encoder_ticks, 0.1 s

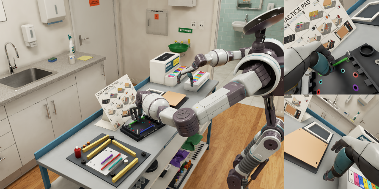R joints 67 64 -63 123 -138 71 -121, 632 -272 131, 0 0 -100, 100 -1 0, 100, tips 22 -2 153, 30 119 155, 6 119 154. L joints 69 57 -65 95 58 -53 25, 753 324 53, -5 -2 -100, -97 24 5, 4, tips 21 -45 153, 34 -69 155, 9 -70 154. Torso joints 531. Base. Camera -117 1633 1023, 48 -76 -44, -85 -52 -3
2813,2781,1331,3444,474,2859,677,100,22,-2,153,30,119,155,6,119,154,2832,2697,1313,3126,2712,1441,2335,4,21,-45,153,34,-69,155,9,-70,154,531,0,0,2048

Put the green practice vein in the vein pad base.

2813,2781,1331,3443,474,2859,676,100,22,-2,153,30,119,155,6,118,154,2830,2695,1312,3124,2710,1444,2335,0,22,-58,149,32,-63,153,9,-64,151,531,0,0,2048
